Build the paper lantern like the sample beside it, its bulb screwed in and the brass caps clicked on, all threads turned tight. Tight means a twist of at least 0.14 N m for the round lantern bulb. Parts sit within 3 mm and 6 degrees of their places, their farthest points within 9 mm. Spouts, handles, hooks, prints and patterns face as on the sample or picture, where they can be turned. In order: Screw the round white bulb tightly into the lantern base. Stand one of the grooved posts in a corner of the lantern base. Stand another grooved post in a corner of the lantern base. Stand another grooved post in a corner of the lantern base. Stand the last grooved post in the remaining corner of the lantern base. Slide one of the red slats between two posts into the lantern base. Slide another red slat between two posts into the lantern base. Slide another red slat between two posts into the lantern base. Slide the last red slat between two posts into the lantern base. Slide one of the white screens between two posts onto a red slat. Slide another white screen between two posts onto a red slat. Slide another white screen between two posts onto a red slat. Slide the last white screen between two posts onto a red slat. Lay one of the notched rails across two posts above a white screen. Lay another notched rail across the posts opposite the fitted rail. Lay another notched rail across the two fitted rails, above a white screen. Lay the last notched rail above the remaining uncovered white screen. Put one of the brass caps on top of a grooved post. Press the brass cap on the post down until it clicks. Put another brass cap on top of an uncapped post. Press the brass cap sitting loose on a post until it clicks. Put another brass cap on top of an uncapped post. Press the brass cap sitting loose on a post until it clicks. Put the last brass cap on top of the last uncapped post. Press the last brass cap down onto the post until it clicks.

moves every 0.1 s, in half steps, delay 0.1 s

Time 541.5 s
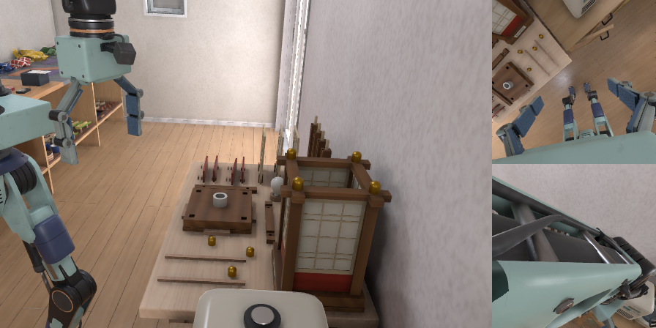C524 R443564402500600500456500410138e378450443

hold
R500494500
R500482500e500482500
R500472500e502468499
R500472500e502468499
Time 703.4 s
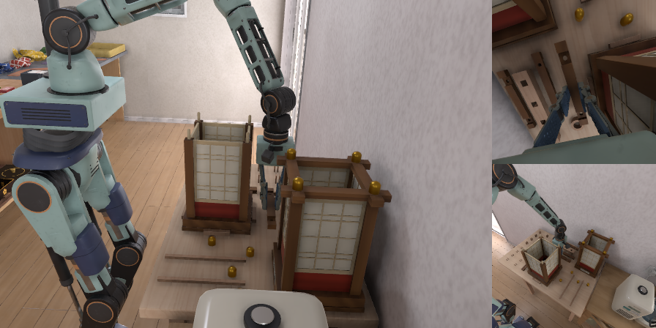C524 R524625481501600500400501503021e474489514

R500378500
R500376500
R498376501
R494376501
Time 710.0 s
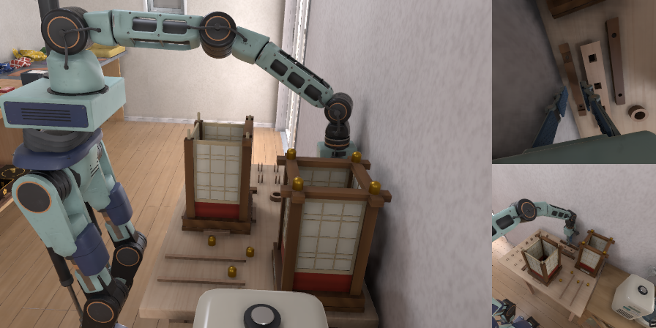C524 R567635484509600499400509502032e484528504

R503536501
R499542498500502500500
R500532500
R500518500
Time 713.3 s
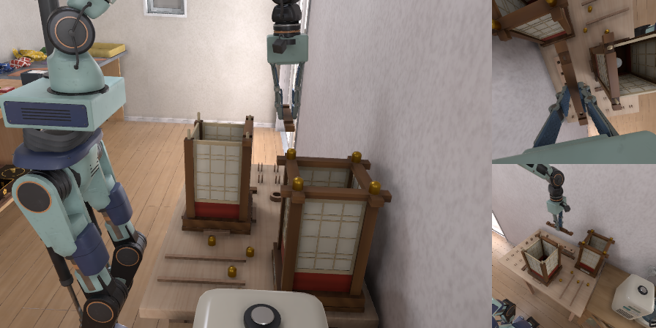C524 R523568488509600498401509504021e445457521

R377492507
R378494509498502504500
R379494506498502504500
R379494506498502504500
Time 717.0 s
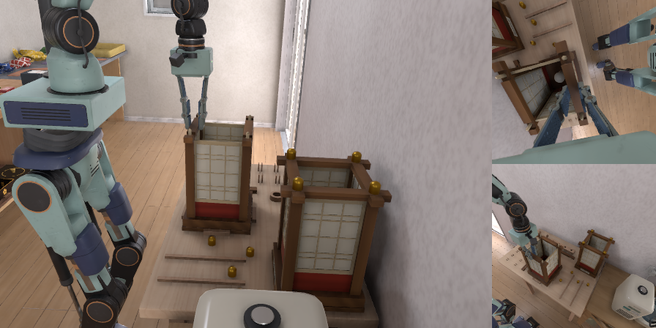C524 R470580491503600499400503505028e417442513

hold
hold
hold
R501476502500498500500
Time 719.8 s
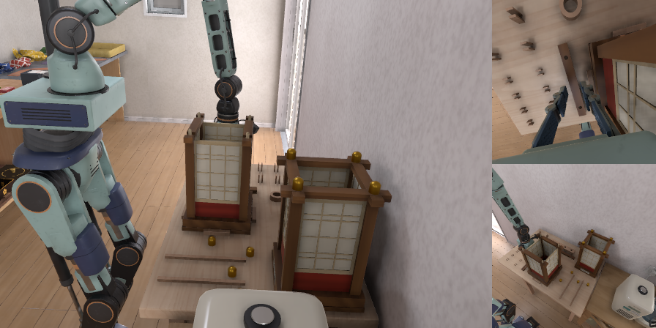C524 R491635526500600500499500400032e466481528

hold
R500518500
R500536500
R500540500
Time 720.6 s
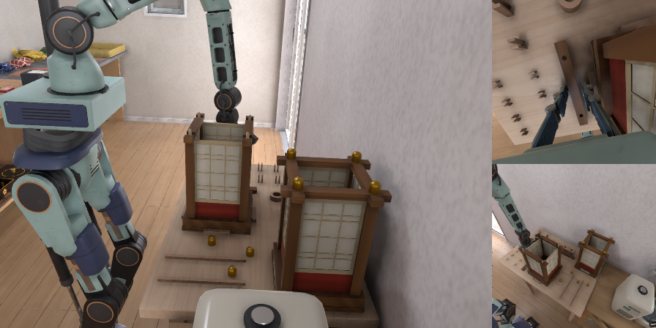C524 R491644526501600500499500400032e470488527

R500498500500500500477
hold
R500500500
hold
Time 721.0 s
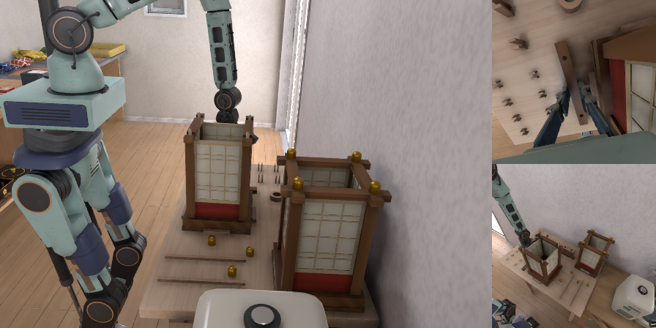C524 R491643526501600500499500400022e470488527

hold
hold
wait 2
R500478500
R500450500
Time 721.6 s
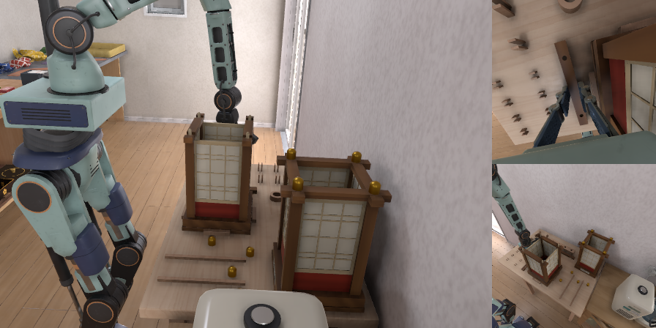C524 R491643526501600500499500400021e470488527

R500418500
R500398500
R500390500e425420523
R500386500
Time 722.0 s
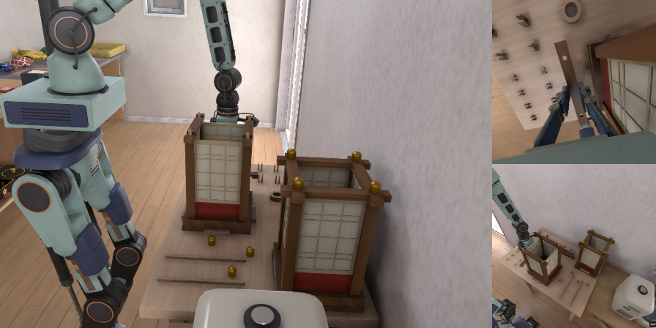C524 R491624526501600501499501400021e457470530

R500386500
R502388499
R501388497
R500388493
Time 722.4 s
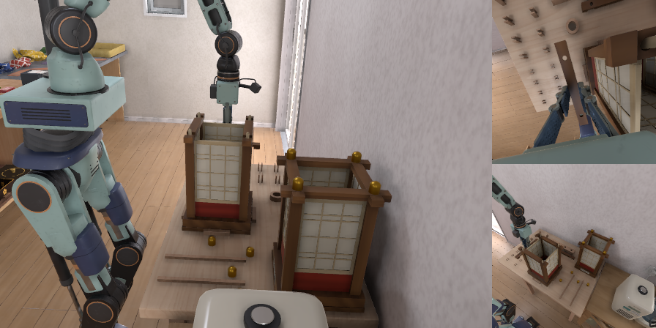C524 R491599526501600501499501400021e438455529

R500388484499502503500
R499392475
R497410460499502505500
R498432445500504507500
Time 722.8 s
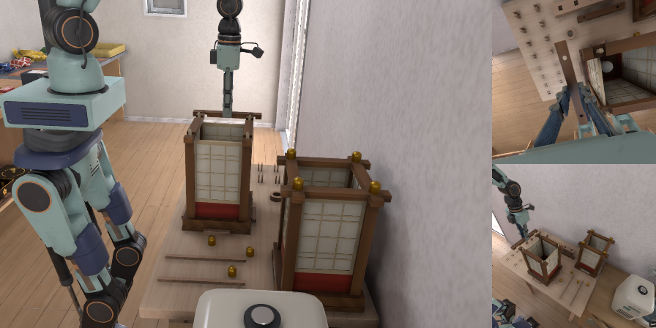C524 R490575522500600501498501400021e424446521

R498462434500504507500
R497490432500504507500
R497514455
R500530484
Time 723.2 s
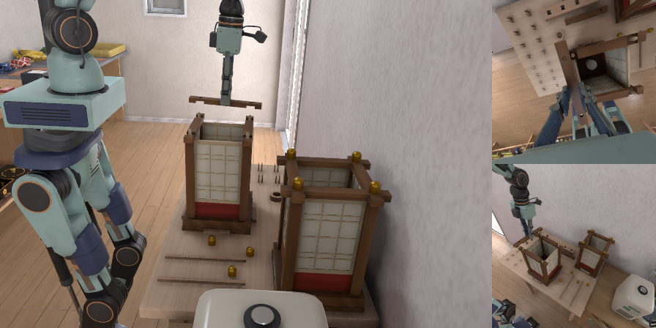C524 R490568508495600502495501400021e425445516

R500524500
hold
hold
hold
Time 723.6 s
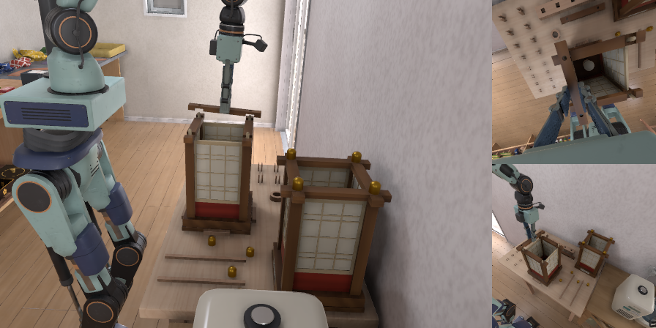C524 R489572507495600501495501400021e427446517

R500506500498500501500
R500514500497500499500
R498516501
R497512502500500496500
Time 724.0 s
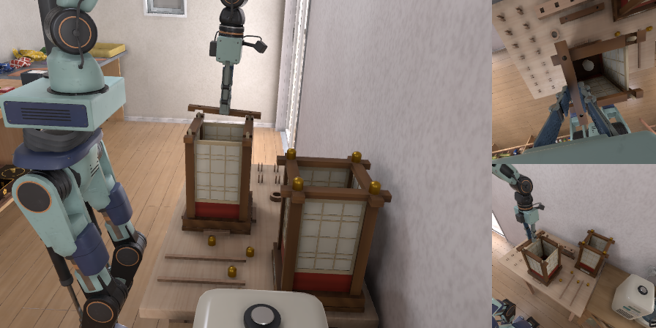C524 R489574507495600500495499400021e428446518

R498510501499500494500
R500508500500500493500
R499504498500500496500
hold
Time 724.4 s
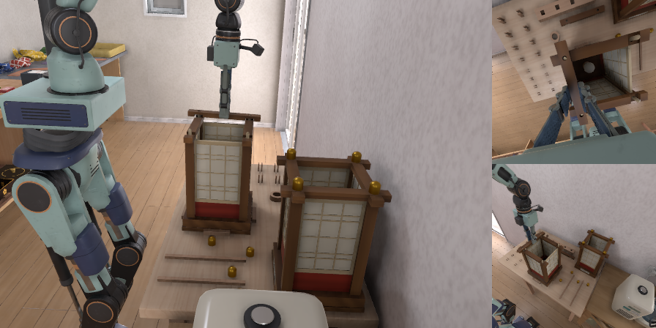C524 R489576508499600500495500400021e427446518

R500500500
hold
hold
hold
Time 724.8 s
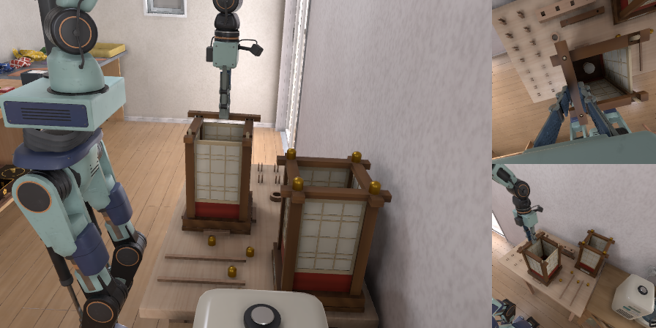C524 R489576508499600499495499400021e427446518

R500506500501500497500
R497512499502500496500
R497516499
R500514500
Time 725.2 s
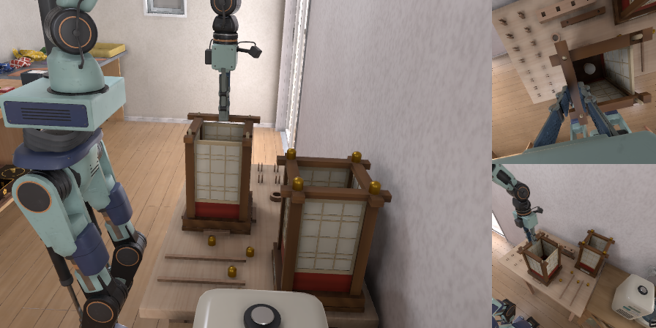C524 R489579507501600500495500400021e427446517

R500508500
R500502500499500498500
hold
hold
R500504500500500500511
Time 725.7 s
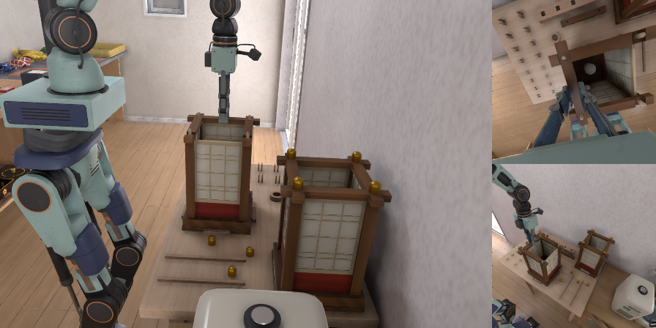C524 R489579507501600500495500400021e428446518

hold
hold
hold
hold
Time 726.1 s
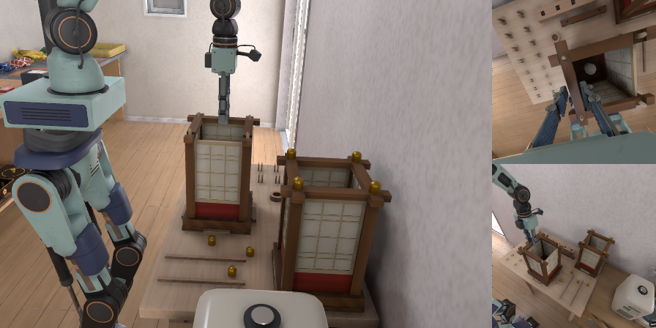C524 R489580507501600500495500400032e428446518

hold
R502474499500498500500
R507450496500494500500e470486492
R530440484500474500500e485492490
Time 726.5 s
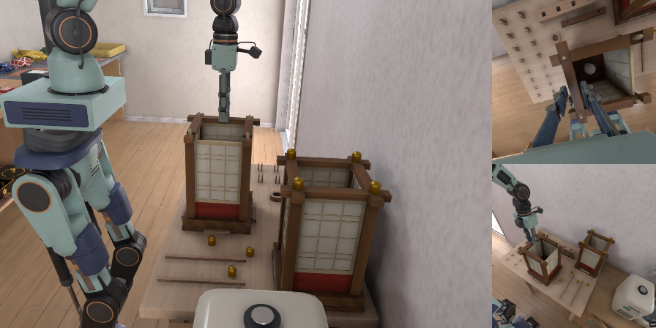C524 R489574507501600500497500400032e425445517

R556448474500452500500e512504488
R574470464500438500500
R580492458500432500500
R582506459500430500500
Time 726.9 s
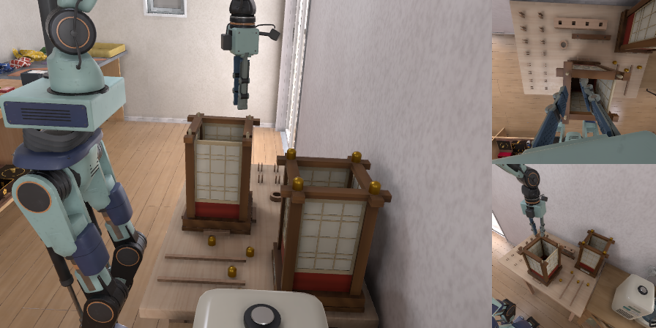C524 R504567500501600501540500408032e432448514

R582512459500428500500
R582516459500428500500
R582520459499428498500
R582532459499428498500
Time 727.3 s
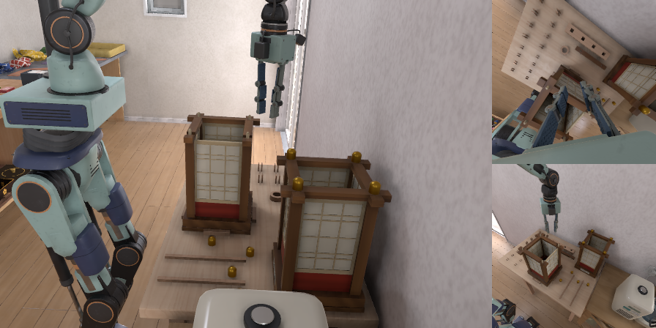C524 R522570490500600501582501442032e448457509

R580548458499430498500
R571574463499436498500
R561596469501446497500e567574472
R543610479501462497500
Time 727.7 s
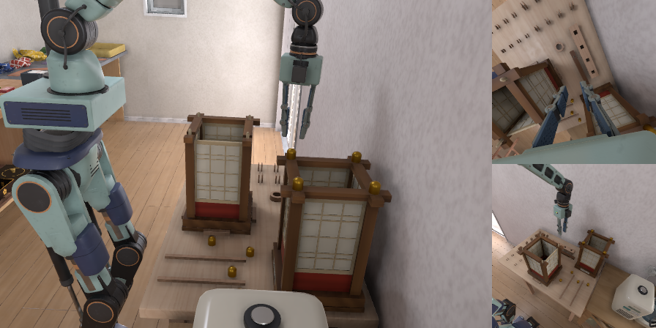C524 R538586482499600500599501486032e464472501

R526618489498478497500
R511622496498490497500
R503624501
R500626500
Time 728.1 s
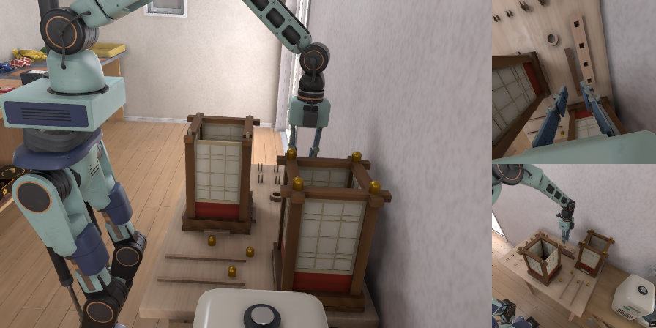C524 R541612480499600500600501497032e475489498

R498618501
R498596501
R500570500e515548503
R500534500
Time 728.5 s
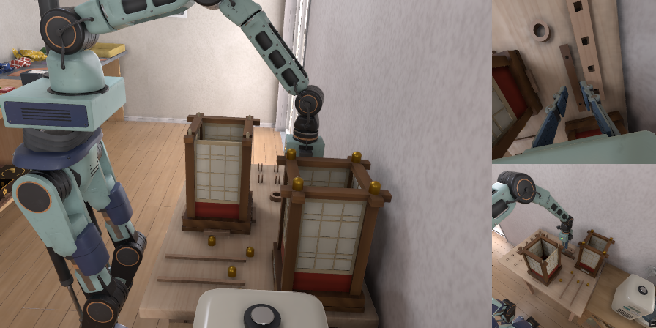C524 R541634480500600500600500497032e480503497

R498510501
hold
hold
R500518500500498500500
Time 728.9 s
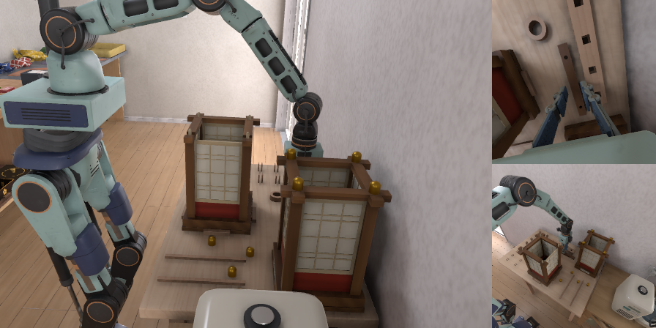C524 R541635480500600500600500497032e480504497

R500538500
R500544500
R501532502
R500518500
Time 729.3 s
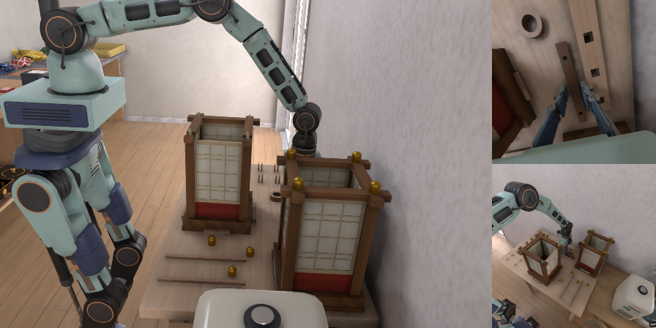C524 R541643480500600500600500498032e482510496

hold
hold
R500500500500500500477
hold
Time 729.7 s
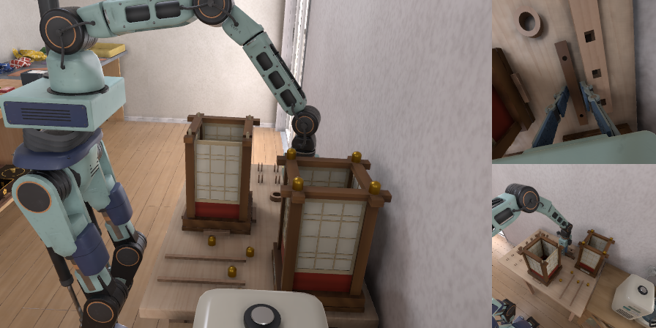C524 R541643480500600500600500498031e482510496

hold
hold
hold
hold
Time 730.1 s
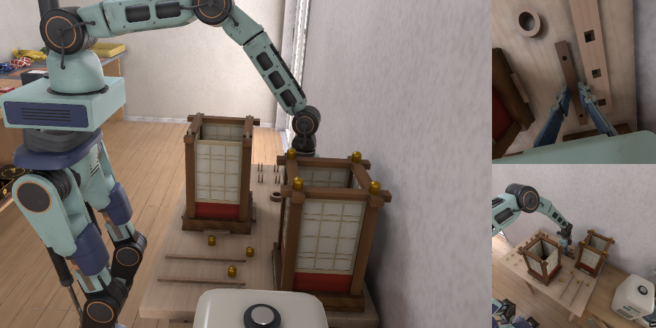C524 R541643480500600500600500498021e482510496

hold
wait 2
R500476500
R500446500
R501412502
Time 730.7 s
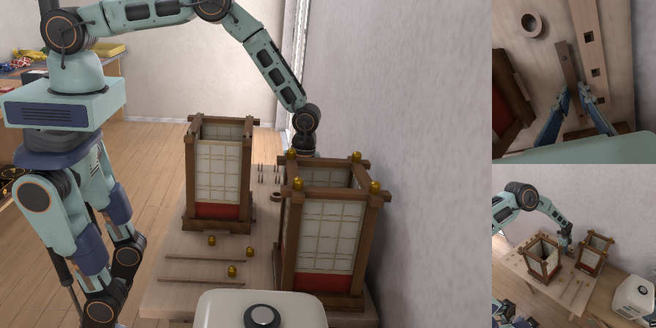C524 R541638480501600500600499498021e481506496

R500392500500500500500
R500380500e469418511
R500382500e468426512
R500382500e467432510
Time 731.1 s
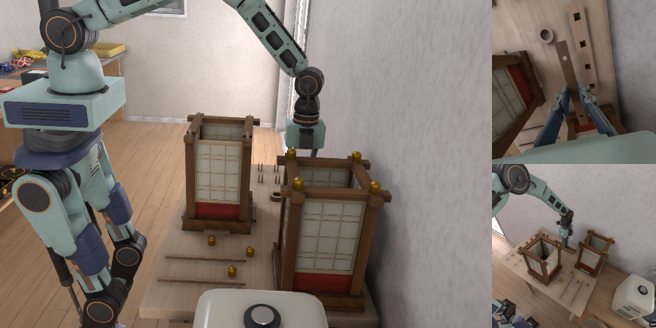C524 R541613480501600500600499498021e474488498

R497382499501502502500
R489382497501510502500
R476384495498520501500
R458392495498536501500
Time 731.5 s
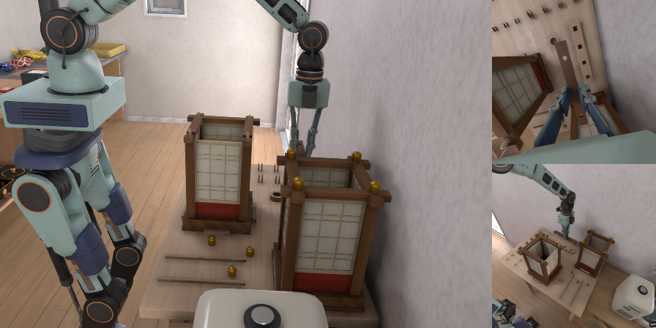C524 R540590480501600500600499492021e467476499

R442404492499550503500
R430428488499560503500
R423452487498566504500e445452525
R421474488498568504500e452462526
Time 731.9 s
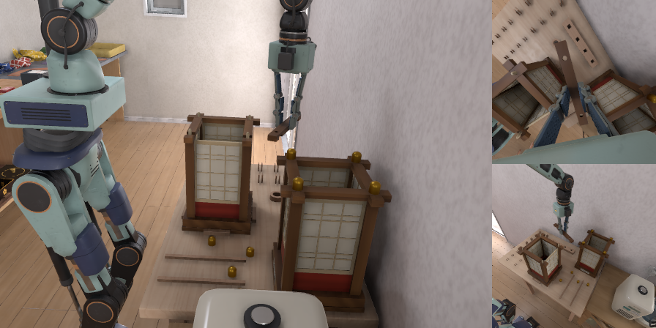C524 R526571478501600499589499454021e454461503

R421486488498570504500
R417490486498570504500
R417490486499570503500
R421492488500568504500
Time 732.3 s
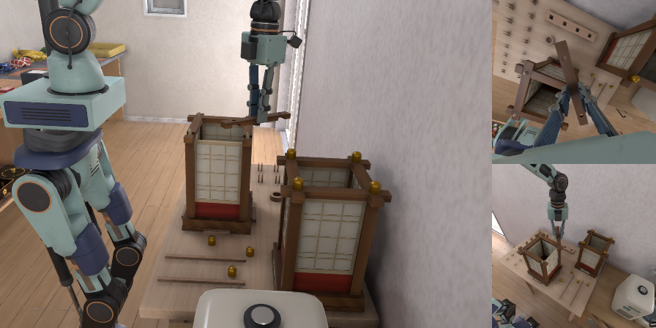C524 R508568475498600498554499416021e442452507

R423494487500568504500
R426500488500564504500
R434508490499558503500
R459524494499536503500
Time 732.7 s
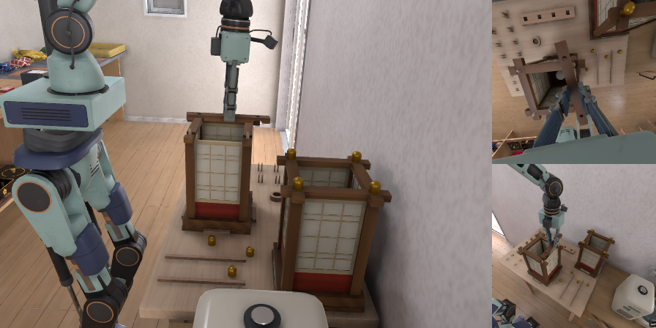C524 R490567473496600500501500400021e430446507

R485534497499514503500
R497524499
hold
hold
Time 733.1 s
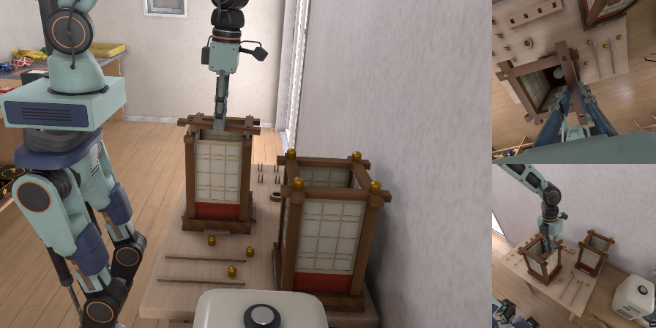C524 R487572472494600500495500400021e433447507

hold
R502508499501498502500
R502514499
R502516499
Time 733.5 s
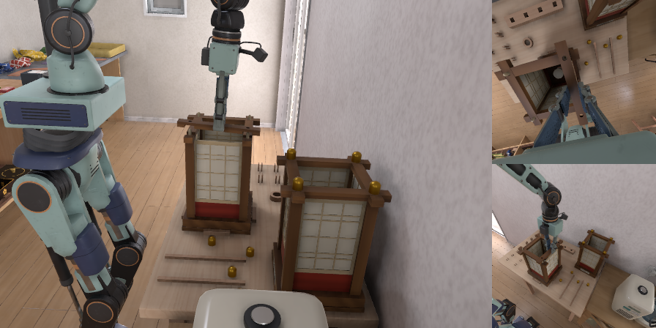C524 R488573472494600501496500400021e433447507

R498514501501500497500
R498510501500500493500
R498506501499500491500
R500504500
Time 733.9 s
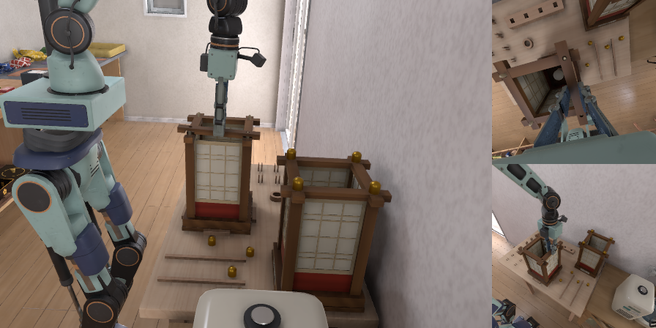C524 R487576472498600501496501400021e434447507

R500502500
hold
hold
R497506499499500498500
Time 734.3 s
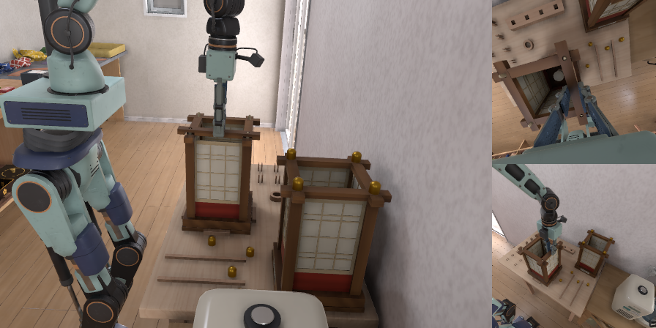C524 R487576472498600501496501400021e434447507

R497512499501502497500
R498514501501502497500
R500512500
R498508501
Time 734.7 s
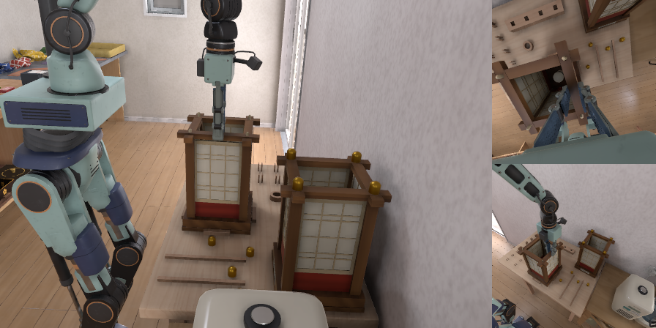C524 R487579472500600501495501400021e434448506

hold
hold
hold
hold
R500500500500500500511
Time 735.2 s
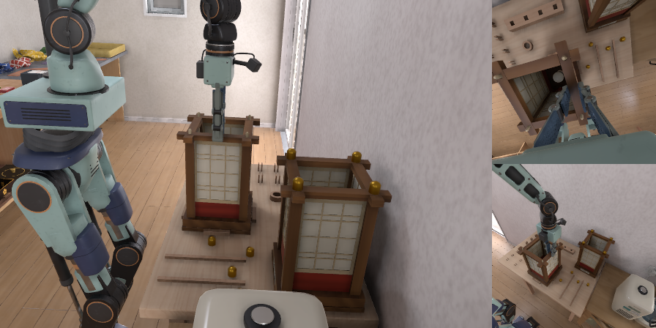C524 R487579472500600501495501400021e434448506

hold
hold
hold
hold
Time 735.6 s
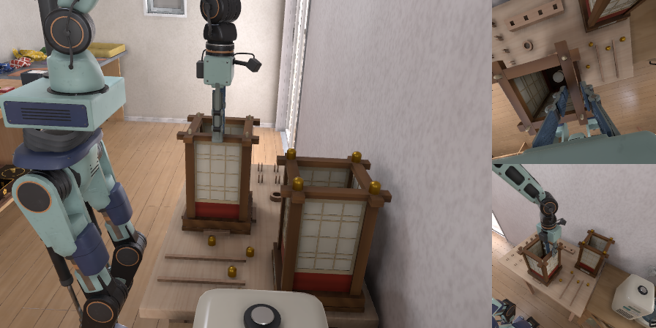C524 R487579472500600501495501400032e434448506

hold
R502476499e486494508
R501452495500500500504
R497442479
R495452456
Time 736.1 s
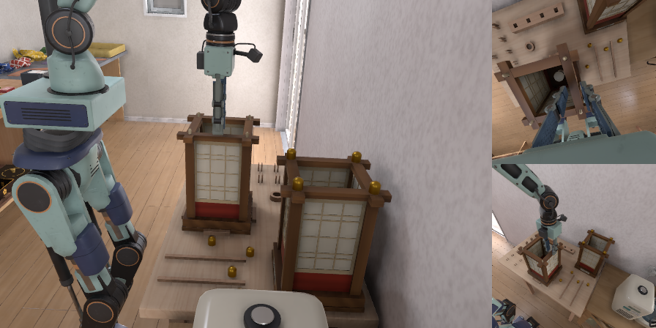C524 R487571470500600500495501400036e429445506

R495494440
R493544437
R497584448
R498608464497500499500
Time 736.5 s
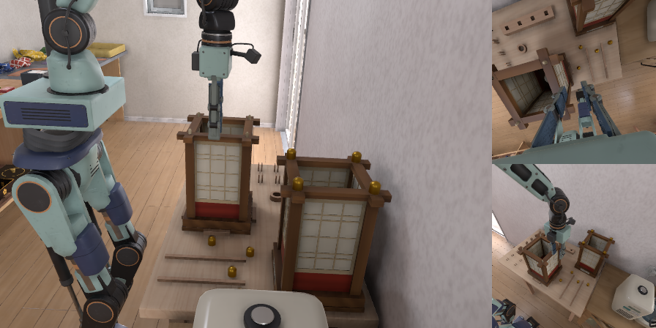C524 R486578458500600501495501400036e438449501

R497620479
R497622488
R499622494
R500622500e568570453
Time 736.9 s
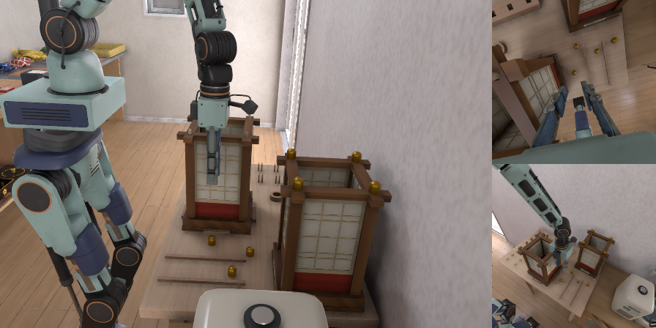C524 R485605454500600500495500400036e455462493

R499624503e563576449
R499620503e553578444
R498596501e537566448
R500568500e522548459
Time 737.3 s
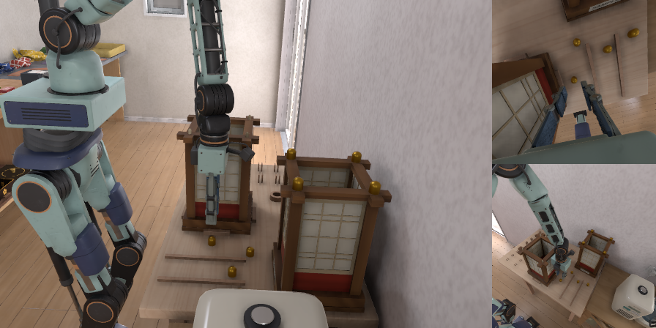C524 R485630454500600500495500400036e467479482

R501534502e509524476
Re501506490
hold
hold
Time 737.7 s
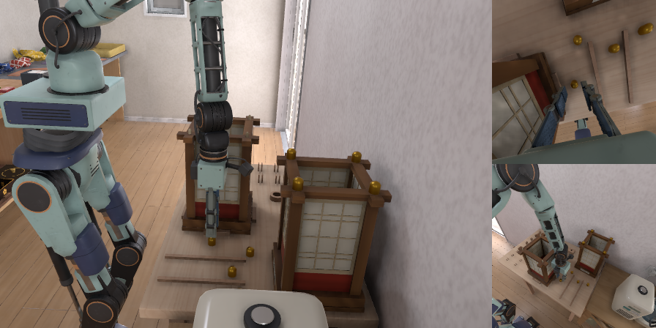C524 R485635455500600500495500400036e468482479

R500518500
R499536498
R499540498
R502532499
